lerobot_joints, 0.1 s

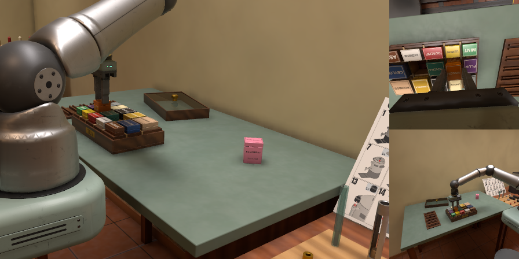R joints -21 67 66 80 -62 73 -90, 378 510 105, 0 0 -100, -4 100 0, 35. Torso joints 531. Base. Camera -112 -650 411, 56 77 -31, 81 -58 4
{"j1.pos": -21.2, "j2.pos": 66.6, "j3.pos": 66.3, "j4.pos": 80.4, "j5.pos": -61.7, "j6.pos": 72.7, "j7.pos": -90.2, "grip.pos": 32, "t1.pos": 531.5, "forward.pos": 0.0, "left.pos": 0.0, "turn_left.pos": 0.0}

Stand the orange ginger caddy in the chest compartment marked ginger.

{"j1.pos": -21.4, "j2.pos": 67.6, "j3.pos": 65.3, "j4.pos": 80.7, "j5.pos": -62.4, "j6.pos": 71.3, "j7.pos": -89.8, "grip.pos": 0, "t1.pos": 531.5, "forward.pos": 0.0, "left.pos": 0.2, "turn_left.pos": 0.0}
